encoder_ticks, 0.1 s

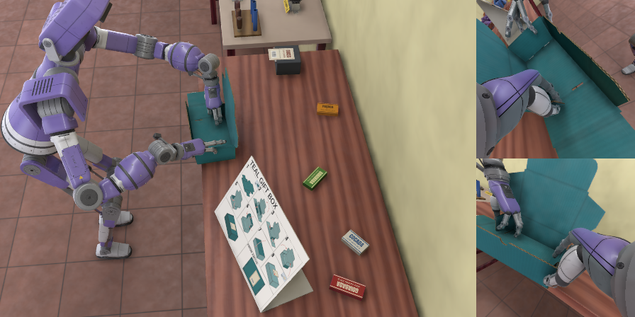R joints 37 44 -27 113 36 -42 29, 513 -147 843, 21 34 -91, 93 21 30, 86, tips 17 12 125, 19 72 127, 4 153 102, -11 101 121. L joints 80 22 -53 66 68 -79 -56, 568 104 810, 1 25 -97, -9 96 25, 26, tips 12 -43 123, 22 -55 124, 3 -114 122, -13 -107 121. Torso joints 426. Base. Camera 592 -1410 2399, 3 62 -79, 100 -8 -2
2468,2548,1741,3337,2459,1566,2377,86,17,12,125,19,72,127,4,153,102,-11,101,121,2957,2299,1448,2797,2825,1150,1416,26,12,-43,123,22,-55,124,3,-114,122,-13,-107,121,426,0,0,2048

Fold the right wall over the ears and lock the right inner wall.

2492,2509,1712,3354,2337,1456,2390,82,19,15,125,18,70,127,4,154,101,-16,96,121,2962,2288,1433,2776,2809,1143,1415,11,12,-60,116,21,-46,121,5,-106,126,-13,-107,121,426,0,0,2048
